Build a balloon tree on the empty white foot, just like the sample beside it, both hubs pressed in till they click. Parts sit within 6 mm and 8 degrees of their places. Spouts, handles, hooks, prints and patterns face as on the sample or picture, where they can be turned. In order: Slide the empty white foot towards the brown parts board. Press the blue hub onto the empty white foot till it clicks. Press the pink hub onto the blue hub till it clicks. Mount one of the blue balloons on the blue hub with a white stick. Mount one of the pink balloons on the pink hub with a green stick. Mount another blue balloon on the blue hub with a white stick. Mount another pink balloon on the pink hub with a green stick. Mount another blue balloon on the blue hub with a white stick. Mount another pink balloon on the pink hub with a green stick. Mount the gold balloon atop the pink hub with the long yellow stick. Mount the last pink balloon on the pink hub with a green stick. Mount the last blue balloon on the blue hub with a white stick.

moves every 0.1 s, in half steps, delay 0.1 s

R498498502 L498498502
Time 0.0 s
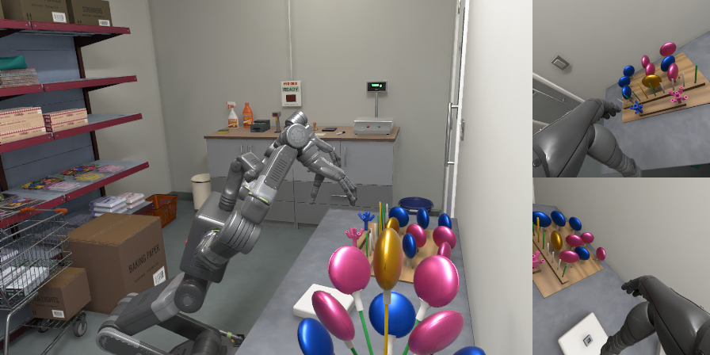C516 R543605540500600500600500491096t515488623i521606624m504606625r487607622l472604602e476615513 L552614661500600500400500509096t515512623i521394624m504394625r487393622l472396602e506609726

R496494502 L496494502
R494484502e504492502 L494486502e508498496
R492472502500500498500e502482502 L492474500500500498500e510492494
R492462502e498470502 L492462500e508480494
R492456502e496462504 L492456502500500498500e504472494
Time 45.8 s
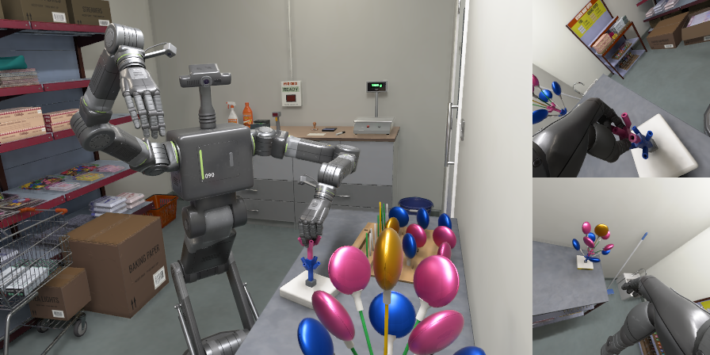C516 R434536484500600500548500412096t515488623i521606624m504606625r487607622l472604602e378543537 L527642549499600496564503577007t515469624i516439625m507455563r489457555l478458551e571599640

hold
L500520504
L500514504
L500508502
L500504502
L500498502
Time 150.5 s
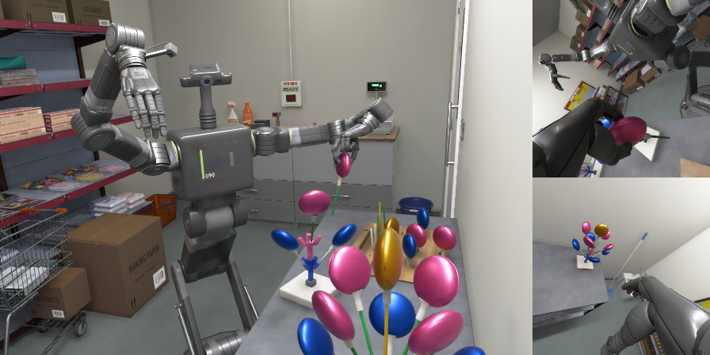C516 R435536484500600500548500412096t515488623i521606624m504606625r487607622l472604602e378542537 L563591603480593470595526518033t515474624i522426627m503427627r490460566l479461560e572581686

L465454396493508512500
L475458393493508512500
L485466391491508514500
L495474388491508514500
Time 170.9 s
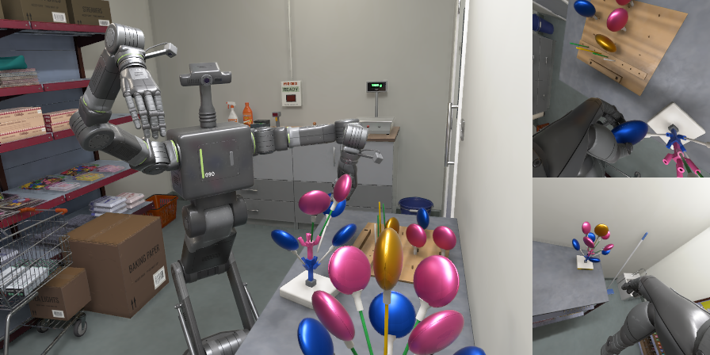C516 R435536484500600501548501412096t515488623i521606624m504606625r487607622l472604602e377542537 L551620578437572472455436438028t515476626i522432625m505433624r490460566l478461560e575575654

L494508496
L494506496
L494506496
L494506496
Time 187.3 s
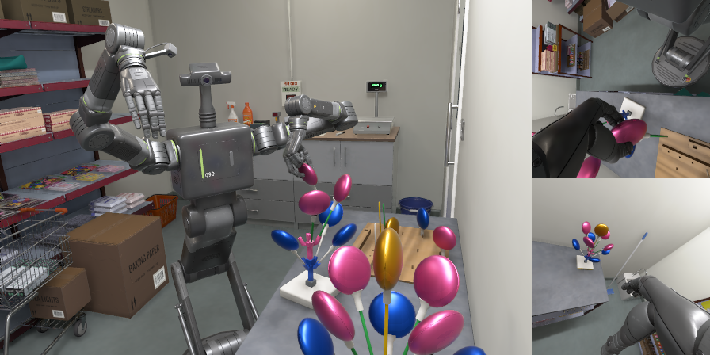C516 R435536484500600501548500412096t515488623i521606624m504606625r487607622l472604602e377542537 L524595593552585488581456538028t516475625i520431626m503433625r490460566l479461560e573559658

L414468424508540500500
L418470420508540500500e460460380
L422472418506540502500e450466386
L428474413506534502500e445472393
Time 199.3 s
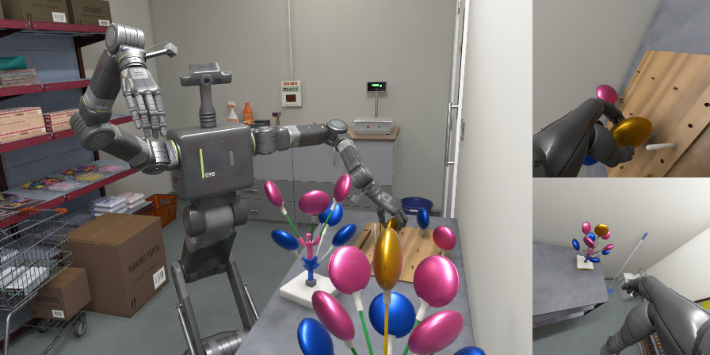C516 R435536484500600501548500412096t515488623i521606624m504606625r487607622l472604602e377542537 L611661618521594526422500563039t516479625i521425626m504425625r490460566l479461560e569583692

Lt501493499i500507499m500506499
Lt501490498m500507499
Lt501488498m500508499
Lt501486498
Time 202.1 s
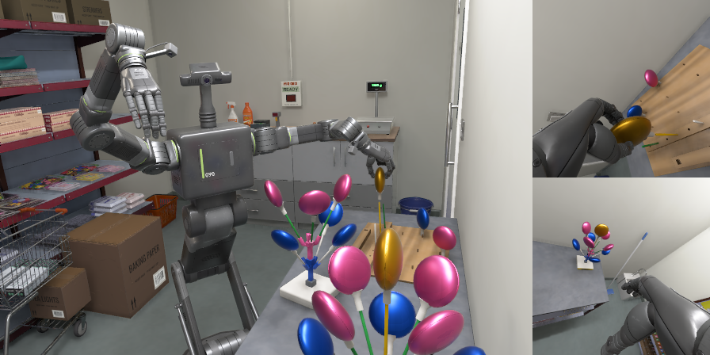C516 R435536484500600501548500412096t515488623i521606624m504606625r487607622l472604602e377542537 L602615634511593534404501529032t517475625i521427626m505429625r490460566l479461560e564582703

L494504496
L494504494
L496504496
L498504498
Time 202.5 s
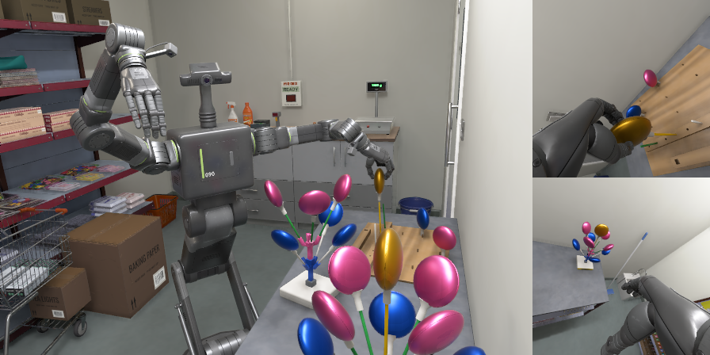C516 R435536484500600500548500412096t515488623i521606624m504606625r487607622l472604602e377542537 L602616634511593534404501529032t517475625i521427626m505429625r490460566l479461560e564582702

L498504500
L498506502
L498508502
L500508500
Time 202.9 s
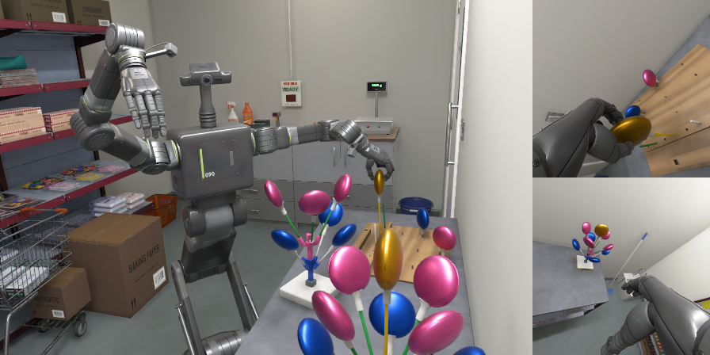C516 R435536484500600501548500412096t515488623i521606624m504606625r487607622l472604602e377542537 L602618634511593534404501529032t517475625i521427626m505429625r490460566l479461560e564582703

L504504496
L508500494498500502500
L512500491496500504500
L512502491
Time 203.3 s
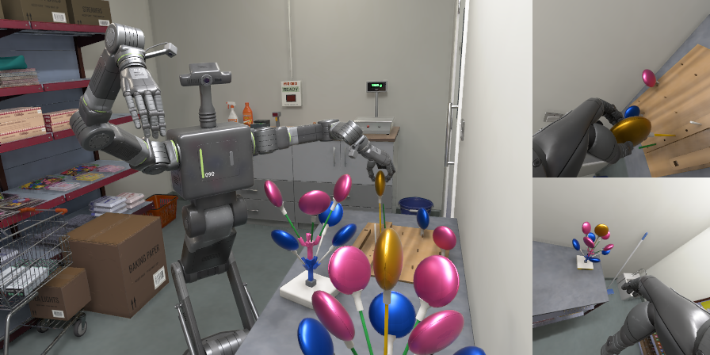C516 R435536484500600500548500412096t515488623i521606624m504606625r487607622l472604602e377542537 L603619633510594533404500529032t517475625i521427626m505429625r490460566l479461560e564581702

L508504494
L502510496502500500500
L496516494508500498500
L496520494510500498500
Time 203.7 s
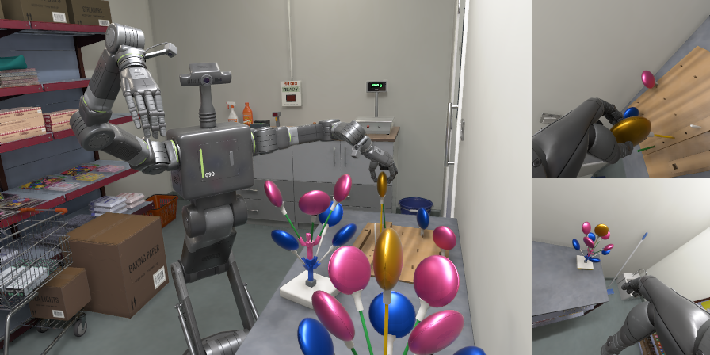C516 R435536484500600500548500412096t515488623i521606624m504606625r487607622l472604602e377542537 L604620632510593534404500529032t516475625i521427625m505429625r490460566l479461560e565581700

L496520496
L500516500
L500510502
hold
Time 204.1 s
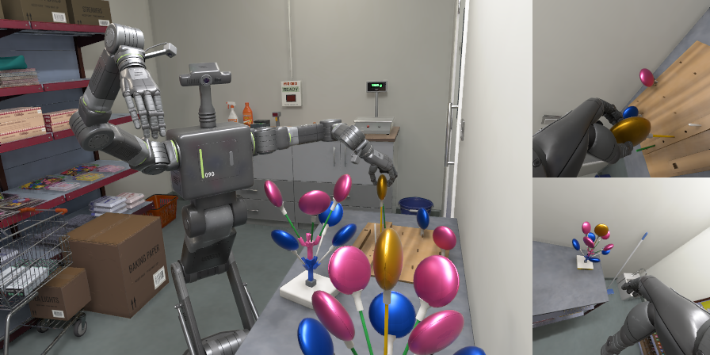C516 R435536484500600501548500412096t515488623i521606624m504606625r487607622l472604602e377542537 L604622631511592537404500529031t516475625i521427625m504429625r490460566l479461560e566581699

hold
L498496502
L498484500
L498466498
L496450494
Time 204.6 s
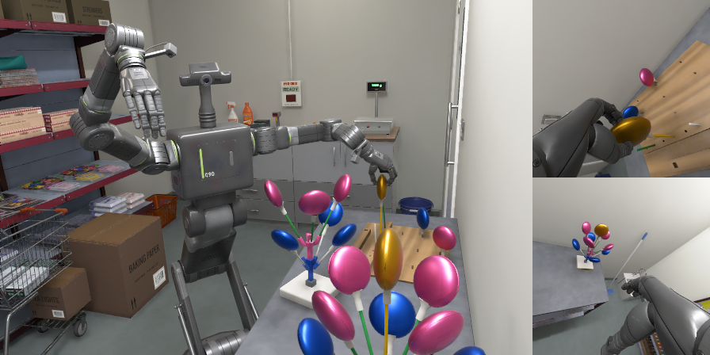C516 R435536484500600501548500412096t515488623i521606624m504606625r487607622l472604602e377542537 L604621631510592537404499529031t517475625i521427625m505429625r490460566l479461560e566581699

L483450479500502506500
L466456462501504514500
L447466440499510524500
Re500500500 L432470429499516530500e523474441
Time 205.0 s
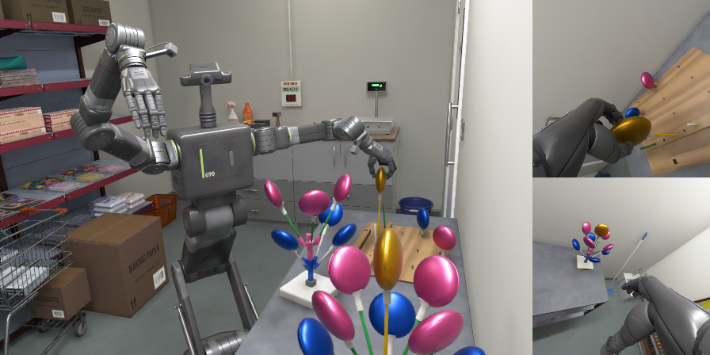C516 R435536484500600500548500412096t515488623i521606624m504606625r487607622l472604602e377542537 L600612626506593537405494530032t517475625i521427625m505429625r490460566l479461560e569579692

L424466424498520534500
L422458426498520534500
L423454430496518532500
L425448432493518530500
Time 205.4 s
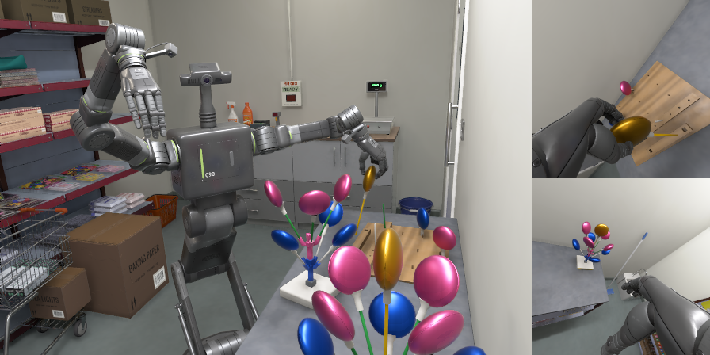C516 R435536484500600501548500412096t515488623i521606624m504606625r487607622l472604602e377542537 L585606612490593536413474542032t517475625i521427625m505429625r490460567l479461560e573573680

L427442433493518528500
L429440433493516526500
L429438433491516522500
L431438431491516518500e497460436
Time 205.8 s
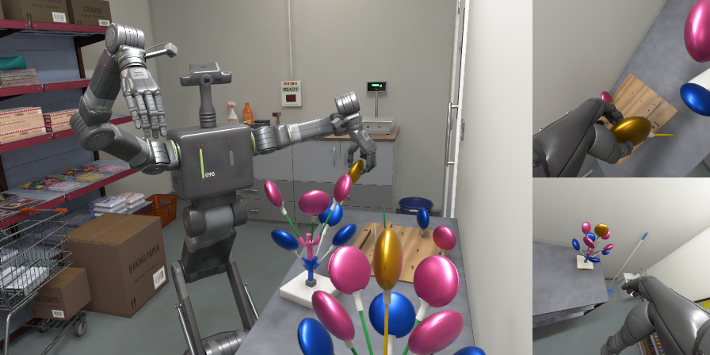C516 R435536484500600501548500412096t515488623i521606624m504606625r487607622l472604602e377542537 L571595598477591534425461553032t517475625i521427625m505429625r490460567l479461560e574567667

L432436429489516515500e493458434
L434438427488516511500e491460434
L436440423488514505500e485454433
L438444421490512496500e477444429
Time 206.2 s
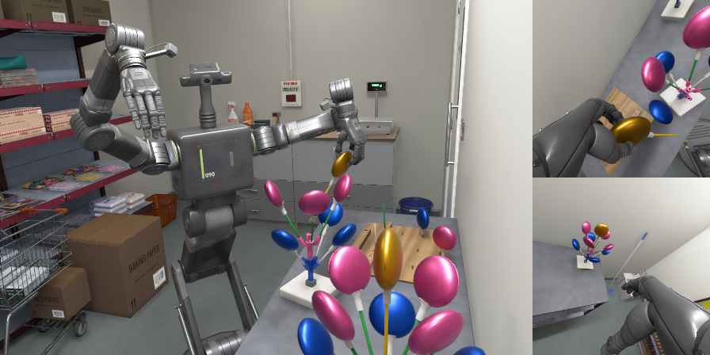C516 R435536484500600501548500412096t515488623i521606624m504606625r487607622l472604602e377542537 L558583584472591530435459564032t517475625i521427625m505429625r490460567l479461560e573559654

L440448415491508488500e468442421
L442452411493504480500e456430418
L439458407494500468500e442424413
L434462411494496460500e426414415
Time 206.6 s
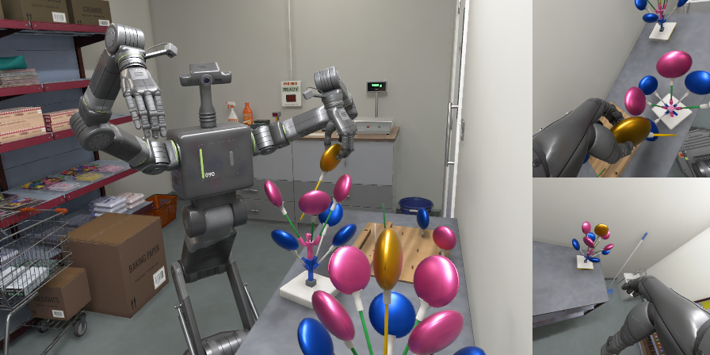C516 R435536484500600501548501412096t515488623i521606624m504606625r487607622l472604602e377542537 L547574566482595527435468569032t517475625i521427625m505429625r490460567l479461560e564545638

L424468422494496454500e414418420
L419472438494496452500e405418433
L420480460496498458500e409430448
L429488477496498468500e418440468
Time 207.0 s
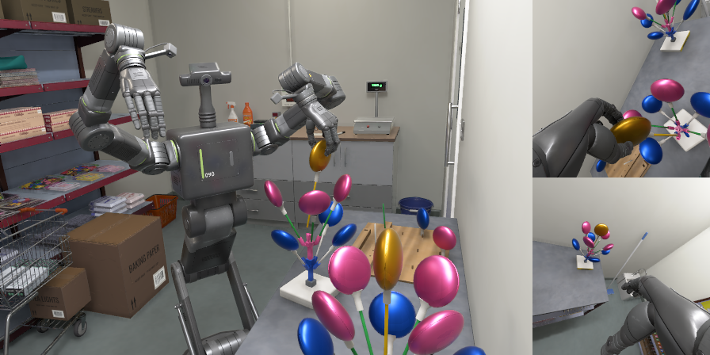C516 R434537483500600501548501412096t515488623i521606624m504606625r487607622l472604602e377542537 L533568551510596524427491568032t517475625i521427625m505429625r490460567l479461560e547530624

L454500492497500482500e447464483
L478510499498500492500e476486491
L496510504
hold
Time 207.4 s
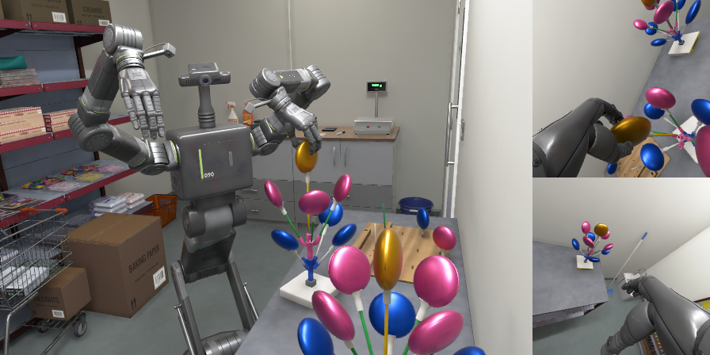C516 R434537484500600501548500412096t515488623i521606624m504606625r487607622l472604602e377542537 L525568549522595523426501567032t517475625i521427625m505429625r490460567l479461560e540525621

hold
hold
hold
hold
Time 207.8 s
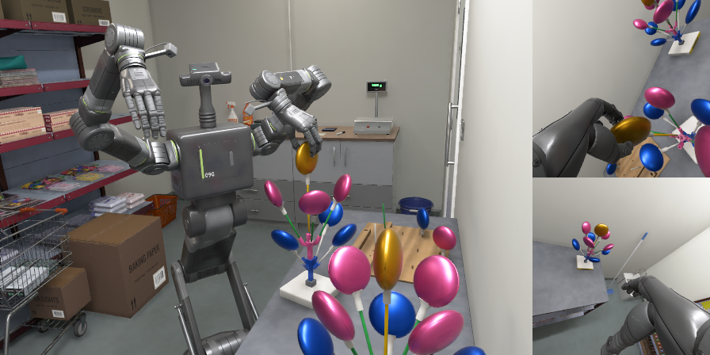C516 R434537483500600501548501412096t515488623i521606624m504606625r487607622l472604602e377542537 L525569549521595523426500568032t517475625i521427625m505429625r490460567l479461560e540525621

hold
L504498506
hold
hold
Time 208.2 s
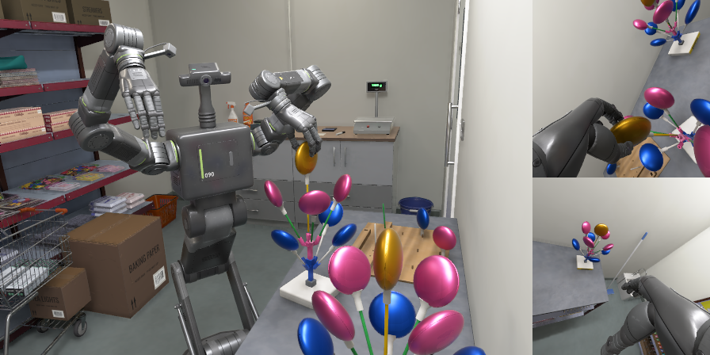C516 R434537483500600501548501412096t515488623i521606624m504606625r487607622l472604602e377542537 L525569549521595523426500568032t517475625i521427625m505429625r490460567l479461560e540525622

hold
L502502508
L503508512
L505510514
L505508512
